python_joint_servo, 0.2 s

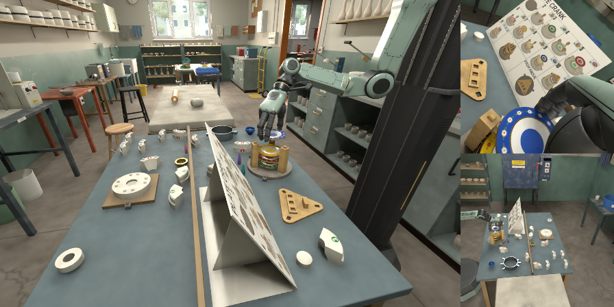R joints 20 1 105 31 -83 -54, 528 -35 169, 1 2 -100, 80 60 2, 103, tips 19 -4 149, 31 118 151, 8 118 150, -13 52 68. Torso joints 834. Base. Camera 865 691 501, -19 -86 -48, -98 22 -1
arm.servo_j([0.343, 0.010, 1.830, 0.546, -1.455, -0.939])
arm.gripper.move(0.103)
arm.move_thumb(0.019, -0.004, 0.149)
arm.move_index(0.031, 0.118, 0.151)
arm.move_middle(0.008, 0.118, 0.150)
arm.move_ring(-0.013, 0.052, 0.068)
torso.move(0.834)
base.move(0.000, 0.000, 0.000)

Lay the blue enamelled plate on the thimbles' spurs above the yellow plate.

arm.servo_j([0.343, 0.003, 1.808, 0.542, -1.427, -0.958])
arm.gripper.move(0.088)
arm.move_thumb(0.020, 0.019, 0.151)
arm.move_index(0.030, 0.108, 0.152)
arm.move_middle(0.008, 0.107, 0.150)
